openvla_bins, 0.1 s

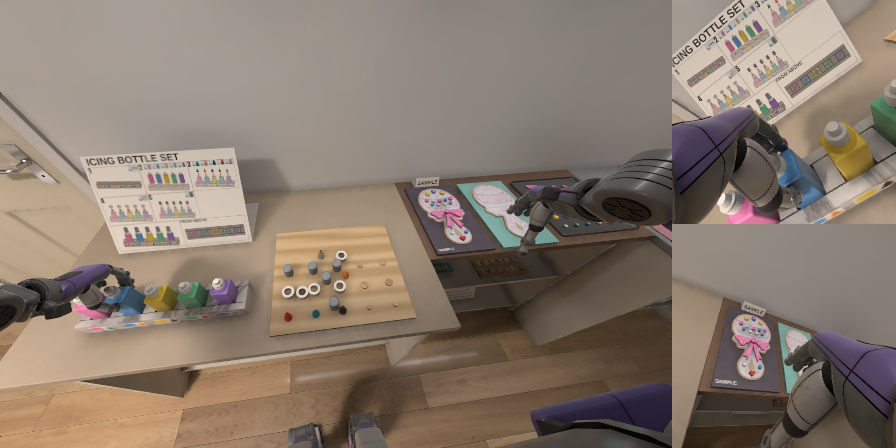R 394 9 483, 0 66 75, 34 -70 63, 96, tips 15 -12 123, 21 106 124, 4 106 125, -13 107 122. L -511 171 531, 0 66 75, 12 74 -66, 36, tips 15 -20 124, 24 -71 125, 6 -71 125, -10 -43 56. Base. Camera 1430, 0 -66 -75

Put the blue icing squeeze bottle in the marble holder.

128 128 128 128 128 128 255 128 128 128 128 128 128 128 128 128 128 128 128 128 131 130 128 128 128 57 128 128 128 128 128 128 128 128 128 128 128 128 128 128 128
